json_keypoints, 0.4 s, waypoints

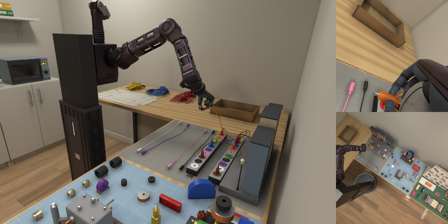R 197 -625 151, 0 -9 -100, 95 -32 2, 1, tips 14 29 90, 16 47 92, 6 38 53, -9 36 47, -19 35 42. Base. Camera -678 -1055 490, 75 56 -35, 61 -79 3
{"arm": {"points": [197.9, -614.3, 270.3, 187.3, -621.6, 150.5, 207.4, -628.3, 151.0], "thumb": [13.8, 28.6, 90.4], "index": [15.8, 46.8, 91.9], "middle": [5.7, 37.9, 53.1], "ring": [-9.0, 36.0, 47.2], "little": [-18.5, 35.4, 42.4]}, "base": [0.0, 0.0, 0.000]}

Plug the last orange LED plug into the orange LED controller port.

{"arm": {"points": [233.7, -652.6, 289.2, 200.7, -692.5, 180.5, 217.3, -703.6, 181.3], "thumb": [16.3, 45.3, 81.1], "index": [18.7, 30.9, 81.4], "middle": [5.7, 37.4, 53.4], "ring": [-9.1, 36.2, 47.2], "little": [-18.1, 35.0, 42.7]}, "base": [0.1, -0.2, 0.000]}
